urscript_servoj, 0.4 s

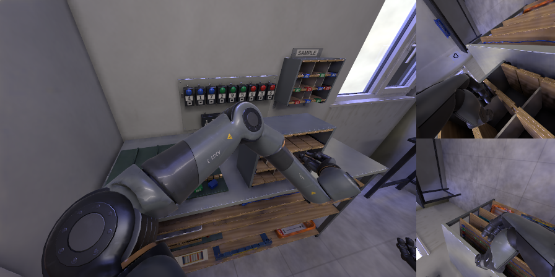R joints 28 73 -55 104 3 -18 -124, 676 -268 76, 86 49 11, 24 -20 -95, 40, tips 17 19 123, 26 75 125, 6 75 125, -15 75 121. L joints 104 25 -124 81 35 -70 33, 745 76 153, 54 83 -14, -79 56 26, 13, tips 17 -32 123, 25 -61 125, 6 -61 124, -13 -40 66. Torso joints 624. Base. Head 44 33. Camera 115 62 549, 61 58 -54, 69 -72 0
servoj([0.4808, 1.2774, -0.9573, 1.8075, 0.0438, -0.3058, -2.1696]) # right
rq_move(150) # right
set_thumb([0.017, 0.019, 0.123]) # right
set_index([0.026, 0.075, 0.125]) # right
set_middle([0.006, 0.075, 0.125]) # right
set_ring([-0.015, 0.075, 0.121]) # right
servoj([1.8179, 0.4325, -2.1593, 1.4060, 0.6076, -1.2279, 0.5799]) # left
rq_move(221) # left
set_thumb([0.017, -0.032, 0.123]) # left
set_index([0.025, -0.061, 0.125]) # left
set_middle([0.006, -0.061, 0.124]) # left
set_ring([-0.013, -0.040, 0.066]) # left
set_torso([0.624])
set_base([0.000, 0.000, 0.0000])
set_head([0.7634, 0.5749])

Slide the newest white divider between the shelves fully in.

servoj([0.4851, 1.2792, -0.9602, 1.8097, 0.0472, -0.3085, -2.1704]) # right
rq_move(151) # right
set_thumb([0.017, 0.019, 0.124]) # right
servoj([1.8241, 0.4493, -2.1866, 1.3969, 0.6055, -1.1890, 0.5888]) # left
set_index([0.025, -0.062, 0.125]) # left
set_ring([-0.013, -0.040, 0.067]) # left
set_torso([0.623])
set_base([0.000, 0.000, 0.0001])
